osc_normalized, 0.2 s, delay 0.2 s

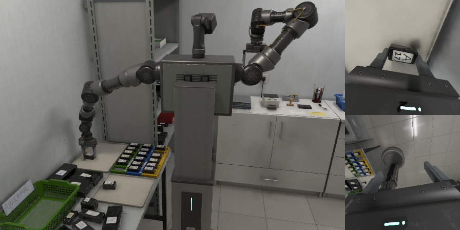R 339 -306 1389, 0 0 -100, 0 -100 0, 110. L 198 727 783, 0 0 -100, 15 99 0, 72. Base. Camera -1336 -99 1729, 91 15 -37, 16 -99 -1

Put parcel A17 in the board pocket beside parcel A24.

[0.000, 0.000, 0.000, 0.000, 0.000, 0.000, -1.00, 0.001, 0.000, 0.050, 0.000, 0.000, 0.000, -0.24, 0.000, 0.000, 0.000]
